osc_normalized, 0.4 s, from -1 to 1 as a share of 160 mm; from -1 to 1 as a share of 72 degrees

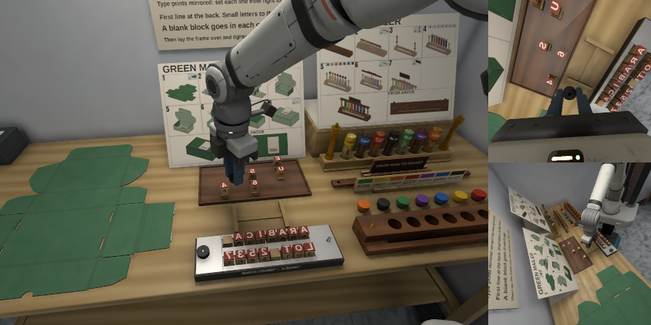R 587 -5 116, 1 0 -100, -100 7 -1, 25. Base. Camera 225 261 521, 60 -49 -63, -64 -77 -1

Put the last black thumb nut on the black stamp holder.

[-0.653, -0.243, -0.002, 0.000, -0.002, 0.450, 1.00, 0.000, 0.000, 0.000]
